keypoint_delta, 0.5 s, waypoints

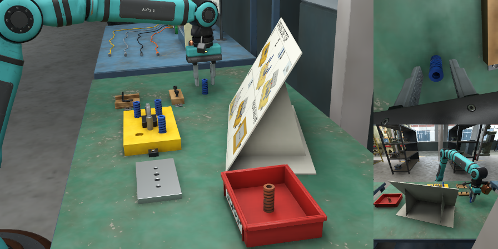R 35 423 1385, 0 100 0, -99 0 -14, 42. Camera 465, -2 38 92, 100 6 0

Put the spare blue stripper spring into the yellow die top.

R500487500458500495541500506
